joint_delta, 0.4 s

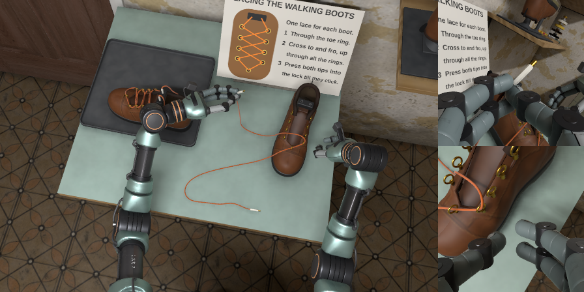R joints 60 -9 71 15 -106 60, 702 -80 889, 36 37 -86, 70 -71 -1, 8, tips 0 -13 145, 12 12 147, -12 12 146. L joints 44 23 82 86 -65 66, 713 211 995, 62 -78 -6, -71 -59 39, 0, tips 0 3 146, 12 -6 148, -12 -2 147. Torso joints 491. Base. Camera 131 58 2144, 34 11 -93, 34 -94 1

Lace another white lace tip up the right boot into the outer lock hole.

R627435266445545606499t500501500i500500500m500500500 L567408353382355382500t500490495i500508497m500506497 B500500500
